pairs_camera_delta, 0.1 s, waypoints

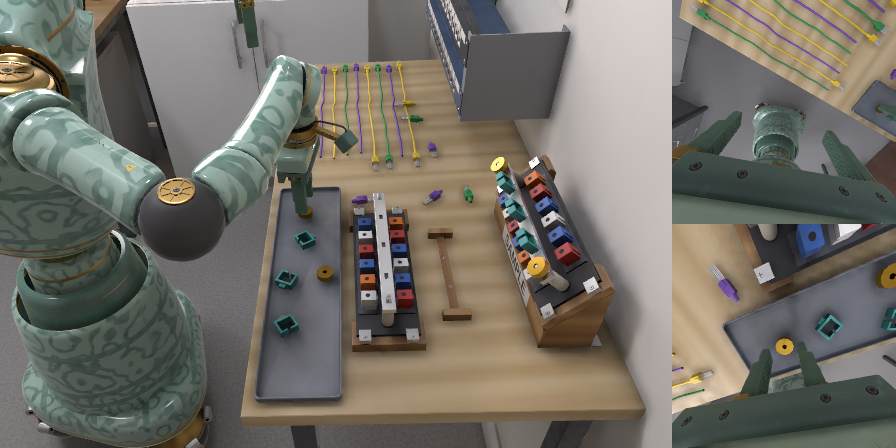R -55 -44 925, 5 74 67, -16 67 -73, 34. L -167 -368 1018, 4 74 67, 27 63 -72, 110. Camera 625, -4 -74 -67

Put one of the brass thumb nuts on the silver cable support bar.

R: position x=+1 y=+3 z=+2 rotation rx=+0.1 ry=+0.1 rz=+0.2 | L: position x=+0 y=+0 z=+0 rotation rx=+0.0 ry=+0.0 rz=-0.1
